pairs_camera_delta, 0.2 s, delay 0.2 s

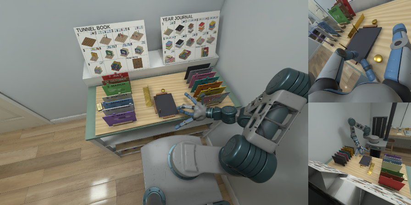R 165 45 777, -80 -6 60, 50 49 72, 16, tips 0 -17 157, 114 0 146, 0 18 157, -117 0 144. Base. Head -10 58. Camera 742, 0 -53 -85

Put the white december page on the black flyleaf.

position x=+15 y=-10 z=-11 rotation rx=-2.3 ry=+4.5 rz=-2.7 grip=+1 thumb thumb_x=+0 thumb_y=+0 thumb_z=+0 index index_x=+9 index_y=+0 index_z=-7 middle middle_x=+0 middle_y=+0 middle_z=+0 ring ring_x=-6 ring_y=+0 ring_z=-6
